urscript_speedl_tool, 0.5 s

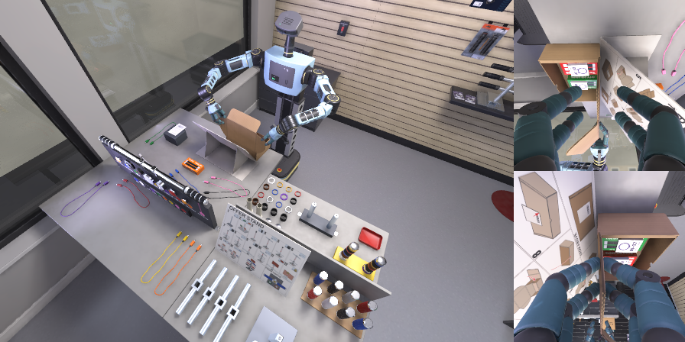R -212 951 1165, 44 83 -34, 59 1 81, 0, tips 19 -4 131, 19 9 131, -19 8 131, -19 -5 131. L 89 894 946, -46 83 32, -59 -2 -80, 41, tips 19 29 131, 19 -29 131, -19 -29 131, -19 29 131. Base. Camera 1930, 2 79 62, 100 -3 0

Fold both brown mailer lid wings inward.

speedl(in_tool([0.000, 0.000, 0.000, 0.00, 0.00, 0.00]), a=5) # right
rq_move(255) # right
set_thumb([0.000, -0.008, 0.006]) # right
set_index([0.000, 0.006, 0.005]) # right
set_middle([0.000, 0.005, 0.005]) # right
set_ring([0.000, -0.007, 0.007]) # right
speedl(in_tool([0.000, 0.001, 0.024, 0.00, 0.00, 0.00]), a=5) # left
rq_move(183) # left
set_thumb([0.000, -0.010, 0.000]) # left
set_index([0.000, 0.010, 0.000]) # left
set_middle([0.000, 0.010, 0.000]) # left
set_ring([0.000, -0.011, 0.000]) # left
set_base([0.000, 0.000, 0.000])
